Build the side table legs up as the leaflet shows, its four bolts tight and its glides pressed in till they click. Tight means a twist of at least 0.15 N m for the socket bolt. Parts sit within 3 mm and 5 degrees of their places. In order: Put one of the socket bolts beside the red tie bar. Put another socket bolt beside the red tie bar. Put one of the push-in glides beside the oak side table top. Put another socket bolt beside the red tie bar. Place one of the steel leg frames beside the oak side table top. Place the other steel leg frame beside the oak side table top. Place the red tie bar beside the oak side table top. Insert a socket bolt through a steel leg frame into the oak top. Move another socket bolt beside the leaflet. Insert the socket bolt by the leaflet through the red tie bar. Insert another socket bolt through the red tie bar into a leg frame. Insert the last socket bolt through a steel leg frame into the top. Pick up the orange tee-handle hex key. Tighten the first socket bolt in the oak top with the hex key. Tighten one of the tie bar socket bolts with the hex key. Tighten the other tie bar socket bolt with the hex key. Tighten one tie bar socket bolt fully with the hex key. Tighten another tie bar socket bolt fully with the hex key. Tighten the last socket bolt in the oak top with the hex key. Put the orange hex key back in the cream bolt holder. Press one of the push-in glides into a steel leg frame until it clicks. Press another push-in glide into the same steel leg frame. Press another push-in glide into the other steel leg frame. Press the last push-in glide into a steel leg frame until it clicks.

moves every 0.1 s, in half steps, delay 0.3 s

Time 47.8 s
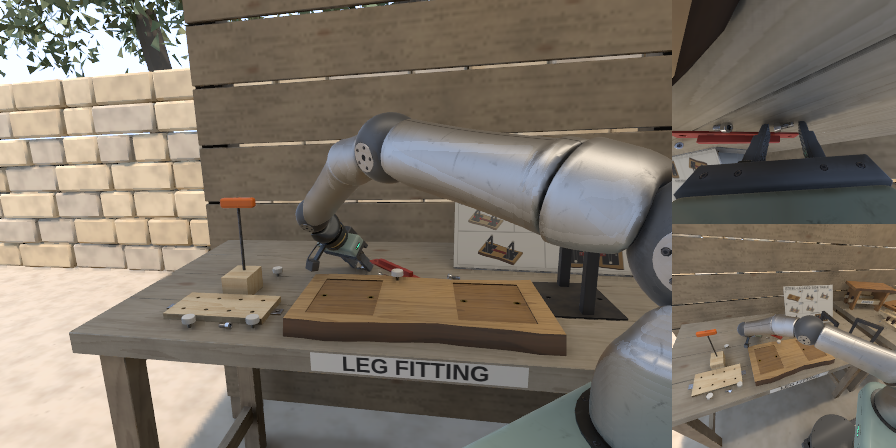C513 R513588507548571552426500567040e519508401

R541456483492526511500
R562448469492540516500
R577448457490552519500
R588450450491562520500
R595454442494568520500
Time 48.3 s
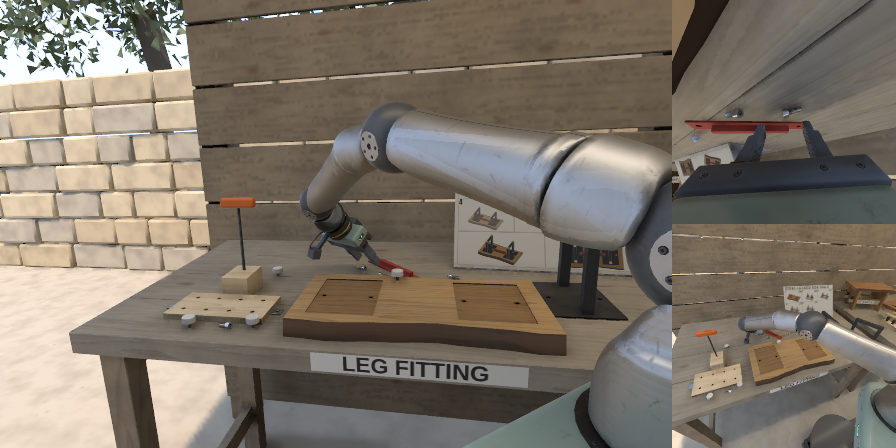C513 R520581504550576541438499578052e524500403

R599456437497570519500
R601458434499572520500
R598460435499572520500
R595460437500572518500e557446487
R594462439502572517500
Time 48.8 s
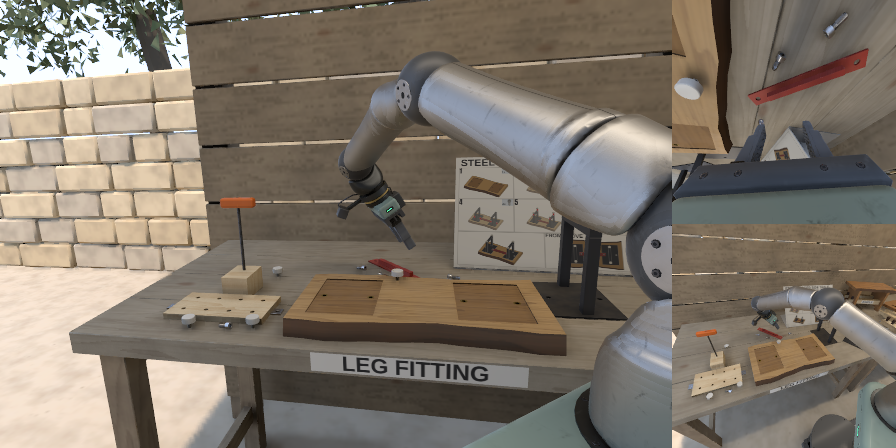C513 R545567489549587506494496600052e539483402

R593460441506570514500
R594460443509568514500
R593460445512570511500
R594460443515572510500
R595458444515570510500
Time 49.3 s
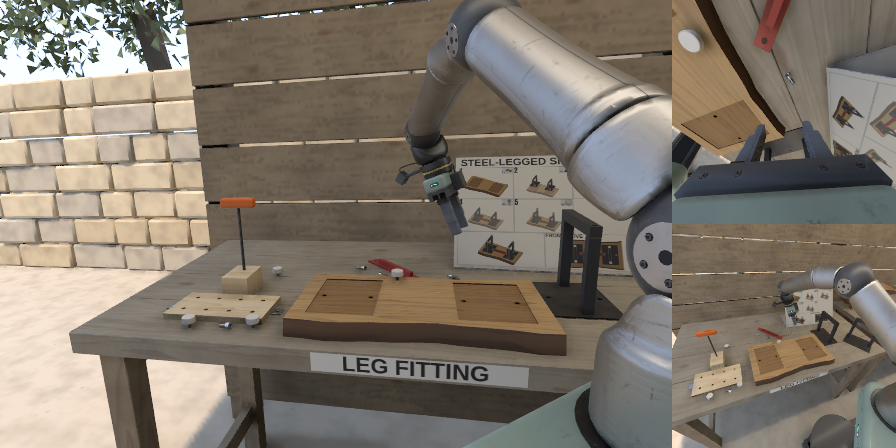C513 R571556472529594482559497581052e556467397

R594458446517570511500
R591462449518568509500
R584470452518564505500
R575480456519558503500
R559490466517544502500
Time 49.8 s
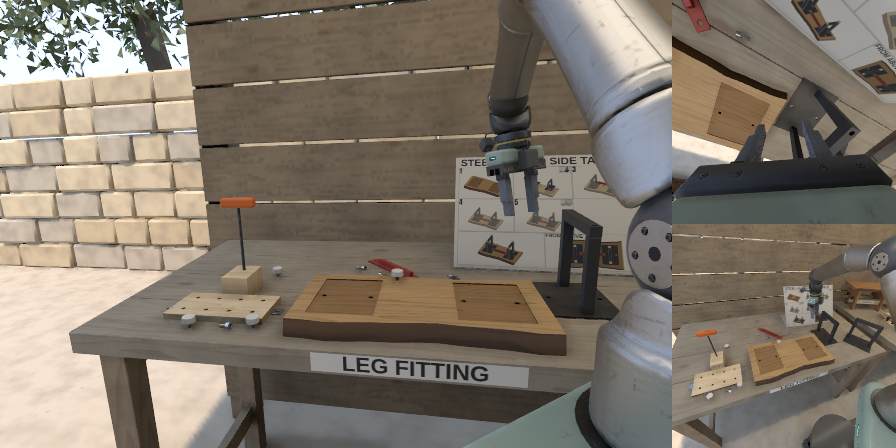C513 R598545456506599486597498524052e570452383

R542498477511532501500
R522506489506518501500
R509508496503506499500
R504506497
hold
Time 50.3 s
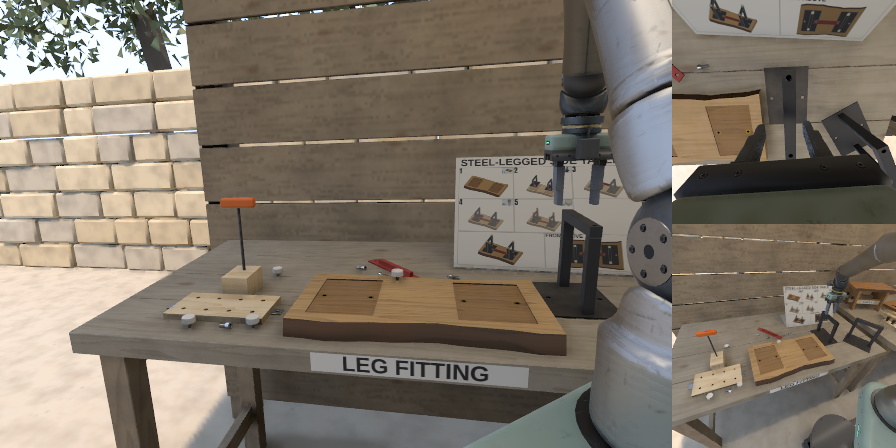C513 R614542447499600499598500480052e574446375

hold
hold
R500510500
R500520500
R500536500
